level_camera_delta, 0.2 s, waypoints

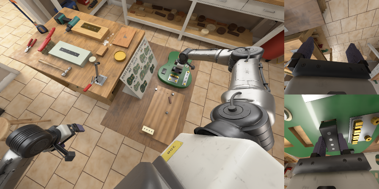R 323 728 515, 0 100 0, -40 1 -92, 37. L -338 493 -31, 0 100 0, -75 0 -66, 94. Base. Camera 807, 0 94 34, 100 0 0

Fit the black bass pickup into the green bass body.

R499502500500500500490 B500500500
